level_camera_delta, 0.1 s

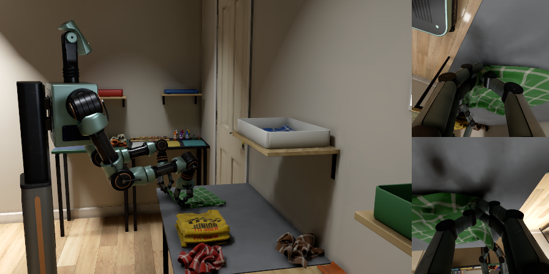R -110 619 1661, -17 93 33, -94 -6 -33, 0, tips 0 -4 144, 12 4 146, -12 3 146. L -200 620 1840, 17 93 -33, 75 9 65, 0, tips 0 4 146, 12 -4 147, -12 -2 147. Base. Camera 1413, 0 18 98, 100 -1 0

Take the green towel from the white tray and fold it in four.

R499500500t500520488i500483491m500483490 L500499500t500476485i500519490m500518490 B500500500
